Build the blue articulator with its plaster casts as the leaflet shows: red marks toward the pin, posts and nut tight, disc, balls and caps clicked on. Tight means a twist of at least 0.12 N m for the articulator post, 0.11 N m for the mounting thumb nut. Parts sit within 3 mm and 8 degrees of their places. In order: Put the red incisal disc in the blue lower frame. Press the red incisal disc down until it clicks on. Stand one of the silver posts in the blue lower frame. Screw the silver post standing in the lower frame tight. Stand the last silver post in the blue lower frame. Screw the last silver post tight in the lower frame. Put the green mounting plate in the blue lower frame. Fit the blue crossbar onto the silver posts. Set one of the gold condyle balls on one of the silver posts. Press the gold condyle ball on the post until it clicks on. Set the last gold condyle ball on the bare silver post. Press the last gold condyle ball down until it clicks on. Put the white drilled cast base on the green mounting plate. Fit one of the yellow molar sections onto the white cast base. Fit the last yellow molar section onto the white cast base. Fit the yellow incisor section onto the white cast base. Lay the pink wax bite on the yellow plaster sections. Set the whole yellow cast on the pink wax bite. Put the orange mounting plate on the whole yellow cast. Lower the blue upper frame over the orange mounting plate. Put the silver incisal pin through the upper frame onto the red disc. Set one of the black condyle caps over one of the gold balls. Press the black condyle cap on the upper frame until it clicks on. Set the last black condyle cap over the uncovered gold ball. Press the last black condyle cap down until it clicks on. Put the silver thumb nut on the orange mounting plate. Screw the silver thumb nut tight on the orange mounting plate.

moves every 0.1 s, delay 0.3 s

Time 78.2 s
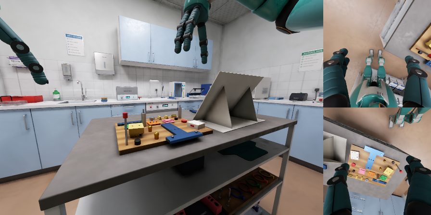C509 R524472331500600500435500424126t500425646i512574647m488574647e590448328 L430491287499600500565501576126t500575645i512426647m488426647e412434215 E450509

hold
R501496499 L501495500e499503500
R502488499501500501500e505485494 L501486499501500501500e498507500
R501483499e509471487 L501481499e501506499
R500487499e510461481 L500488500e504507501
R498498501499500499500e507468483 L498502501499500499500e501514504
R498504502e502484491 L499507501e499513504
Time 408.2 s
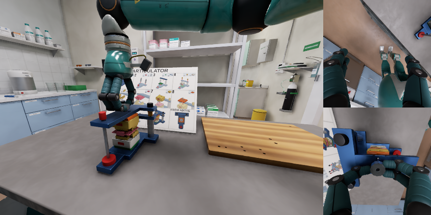C514 R474518323501600500471501404021t500481629i512519630m488518629e548462315 L419491269500600500591500541126t500575645i512426647m488426647e379446207 E476514

R500500500500547500500
R500500500500529500500
hold
hold
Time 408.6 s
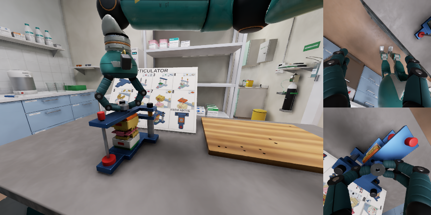C514 R474518323501600500411501455021t500481629i512519630m488518629e548461315 L419491269500600500591500541126t500575645i512426647m488426647e379446207 E476514

R499500500500500500500
hold
Rt500506497i500495498
R500500500500499500500t500502499i500498499m500498499
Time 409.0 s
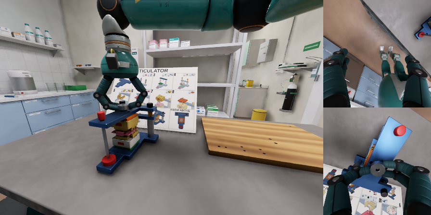C514 R474518323501600500402501479021t500481629i512519630m488518629e548461315 L419491269500600500591500541126t500575645i512426647m488426647e379446207 E476514

R500500500500498500500t500499500i500501500m500501500
R500501500500498500500t500498500i500502500m500502500
R500501500500495500500t500497500i500503500m500504500
R500500500500479500500t500496500i500504500m500504500
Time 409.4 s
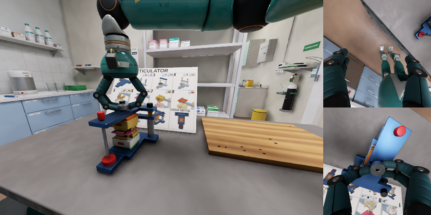C514 R474518323500600500402501479021t500480629i512519630m488518629e548461315 L419491269500600500591500541126t500575645i512426647m488426647e379446207 E476514

R500500500500462500500t500496500i500504500m500505500
R500500500500453500500m500504501
R500500500500450500500t500498501
R500500500500449500500e500499499
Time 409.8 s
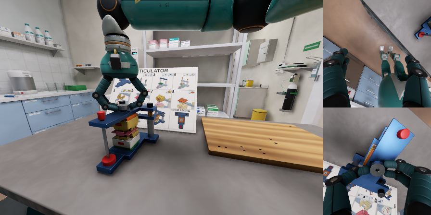C514 R474519323500600500407500464028t500477629i512522630m488521630e548461315 L419491269500600500591500541126t500575645i512426647m488426647e379446207 E476514

R500500500500449500500
R500500500500449500500
R500502500500449500500
R500500500500449500500
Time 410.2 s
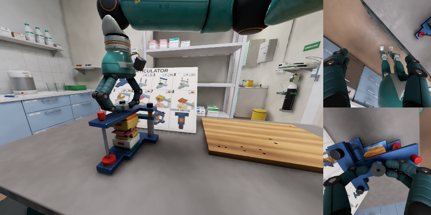C514 R474519323501600500456501410034t500473629i512525630m488525630e548462315 L419491269500600500591500541126t500575645i512426647m488426647e379446207 E476514

R500499500500449500500
R500500500500449500500
R500500500500449500500
R500500500500449500500
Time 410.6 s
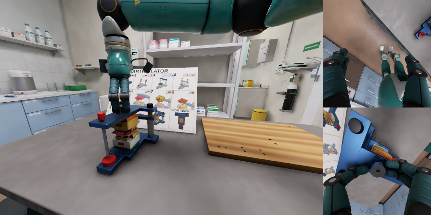C514 R474519323501600500532500405035t500473630i512525630m488525630e548463315 L419492269500600500591500541126t500575645i512426647m488426647e379446207 E476514

R500500500500449500500
R500500500500449500500
R500500500500449501500
R500500500499449500500
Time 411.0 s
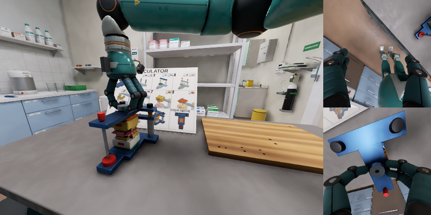C514 R474519323501600500589499455035t500473630i512525630m488525630e548464315 L419492269500600500591500541126t500575645i512426647m488426647e379446207 E476514

R500500500500449500500
R500500500500449500500
R500500500500449500500
R500500500500449500500
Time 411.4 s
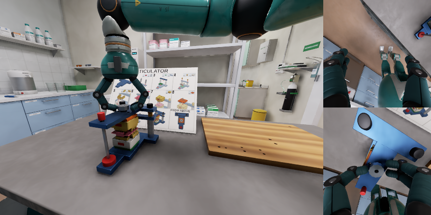C514 R474519323501600500595499531035t500473630i512525630m488525630e548465315 L419492269500600500591500541126t500575645i512426647m488426647e379446207 E476514

R500500500500449500500
R500500500500449500500
R500500500500449501500
R500500500500450500500
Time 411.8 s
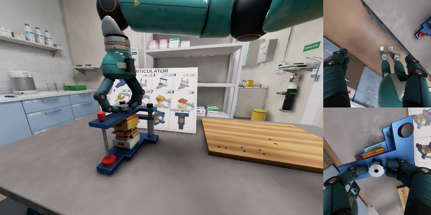C514 R474519323501600500545499589035t500473630i512525630m488525630e548466315 L419492269500600500591500541126t500575645i512426647m488426647e379446207 E476514

R500500500500450500500
R500500500499449500500
R500500500500449500500
R500500500500449500500
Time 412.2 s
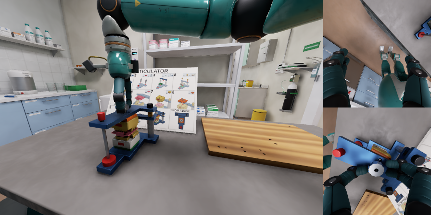C514 R474519323501600501470499595035t500473630i512525630m488525630e548466315 L419492269500600500591500541126t500575645i512426647m488426647e379446207 E476514

R500500500500452500500
R500500500500471500500
R500500500500490500500
hold
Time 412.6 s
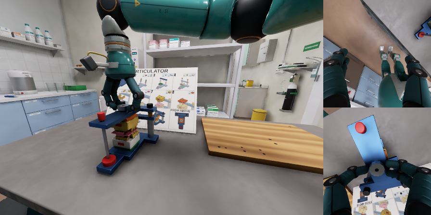C514 R474519323501600501411500546035t500473630i512525630m488525630e548467315 L419492269500600500591500541126t500575645i512426647m488426647e379446207 E476514

hold
R500500500500501500500t500506500i500496501m500496500
R500500500500502500500t500512500i500489501m500489500
R500500500500504500500t500503499i500499500m500498500
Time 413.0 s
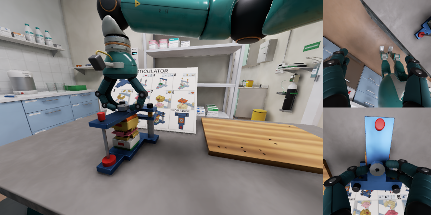C514 R474519323501600500402500521035t500473630i512525630m488525630e548467315 L419492269500600500591500541126t500575645i512426647m488426647e379446207 E476514

R500500500500509500500t500504497i500498498m500498498
R500500500500527500500t500506495i500496496m500498497
R499500500500545500500m500496497e500495500
R499499500500552500500t500507497i500494497m500495498
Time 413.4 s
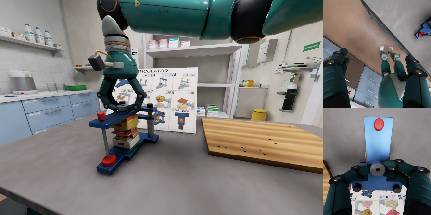C514 R474519323501600500403500524023t500479630i512520631m488519631e548467315 L419492269500600500591500541126t500575645i512426647m488426647e379446207 E476514

R500499501500554500500t500507498i500494498m500495499
R500499501500555500500
R499499501500555500500t500508497i500494498
R499499501500554500500
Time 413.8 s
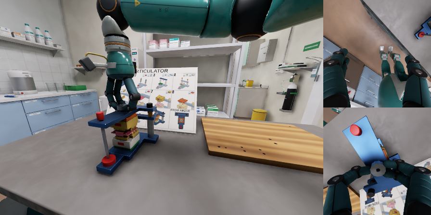C514 R474519323501600500432500574021t500481628i512520629m488519628e548466315 L419492269500600500591500541126t500575645i512426647m488426647e379446207 E476514

R500500502500554500500
R500500502500555500500
R500499502500555499500
R500499502500555499500
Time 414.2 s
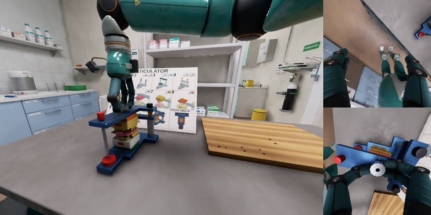C514 R474519323500600500509500600021t500481629i512519630m488518629e548465315 L419492269500600500591500541126t500575645i512426647m488426647e379446207 E476514

R500500501500555500500
R500500501500555500500
R500500501500554499500
R501500501500554499500
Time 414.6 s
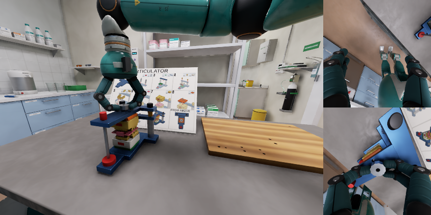C514 R474519323501600500580499560021t500481629i512520630m488518629e548465315 L419492269500600500591500541126t500575645i512426647m488426647e379446207 E476514

R501500501500555500500i500494498m500495498
R501499501500555500500
R501499500500554500500
R500500500500554500500
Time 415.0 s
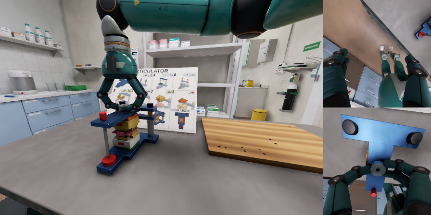C514 R474519323501600500598499481021t500481629i512520630m488518629e548464315 L419492269500600500591500541126t500575645i512426647m488426647e379446207 E476514

R500500500500555499500
R500499500500555499500
R500499500500554500500
R500500500500554500500
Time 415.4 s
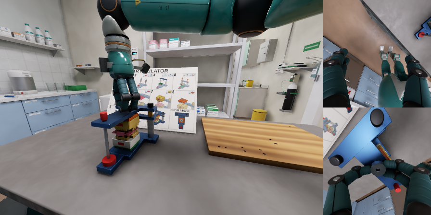C514 R474519323500600500552500415021t500481629i512520630m488518630e549464315 L419492269500600500591500541126t500575645i512426647m488426647e379446207 E476514

R500499499500555500500
R500499499500555500500
R500500500500554500500
R500499500500552500500
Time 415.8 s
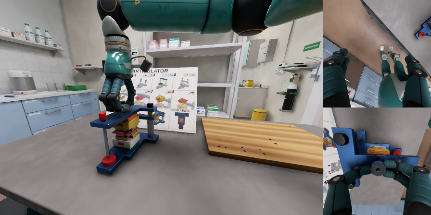C514 R474519323501600500472500404021t500481629i512520630m488518630e548463315 L419492269500600500591500541126t500575645i512426647m488426647e379446207 E476514

R500499500500547500500t500507497m500494497
R499500500500529500500
hold
Rt500504498i500496498m500497498
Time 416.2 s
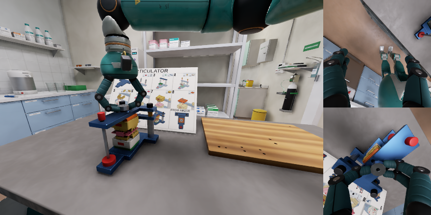C514 R474519323501600500410501455021t500481629i512520630m488518630e548462315 L419492269500600500591500541126t500575645i512426647m488426647e379446207 E476514

hold
Rt500503499i500497499
R500500500500499500500t500501500i500499500m500499500
Rt500499500i500501500m500501500
R500500500500498500500t500498500i500502500m500502500
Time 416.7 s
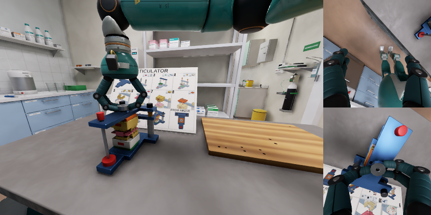C514 R474519323500600500402501480021t500481629i512520630m488518629e548462315 L419492269500600500591500541126t500575645i512426647m488426647e379446207 E476514

R500500500500494500500t500497500i500503500m500503500
R500501500500478500500t500496500i500504500m500504500
R500501500500459500500t500496500m500504501
R500500500500450500500t500497500m500504501
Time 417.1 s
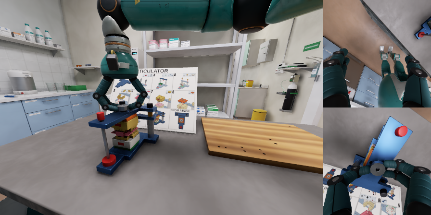C514 R474519323500600500403500478024t500479630i512521631m488519630e548462315 L419492269500600500591500541126t500575645i512426647m488426647e379446207 E476514

R500499500500447500500e500498500
R500500499500446500500t500499500
R500500500500446500500
R500500500500446500500
